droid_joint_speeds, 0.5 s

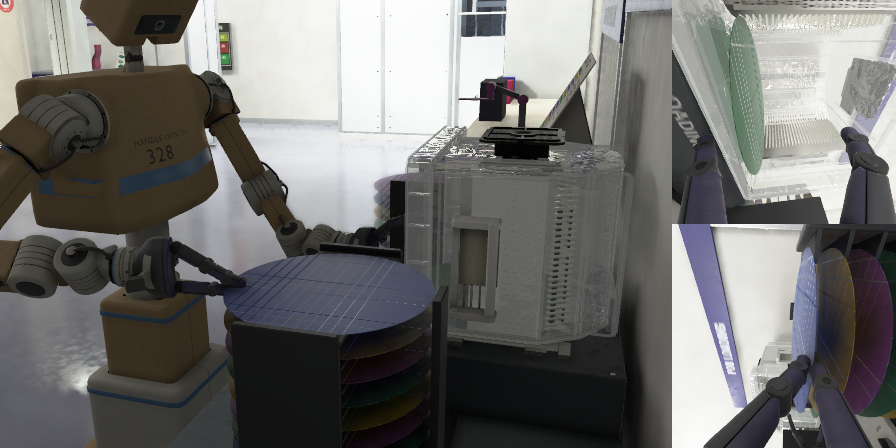R joints -28 47 23 120 -8 -1 -128, 452 -435 1116, 98 20 1, 1 0 -100, 0, tips 0 23 143, 0 35 158. L joints 33 -6 -58 51 38 2 -151, 618 15 1004, 96 -26 9, -9 2 100, 126, tips 0 74 146, 0 -87 141. Torso joints 571. Base. Camera 885 -1255 1455, -31 91 -29, 95 32 -2

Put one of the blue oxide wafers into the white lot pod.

[-0.08, -0.03, 0.08, 0.04, 0.02, 0.09, -0.01, 1.00, 0.000, 0.008, -0.012, 0.000, -0.025, -0.014, 0.02, 0.12, -0.17, 0.39, 0.06, -0.32, -0.06, 0.00, 0.000, 0.000, 0.000, 0.000, 0.064, 0.048, 0.002, 0.000, 0.000, 0.000]
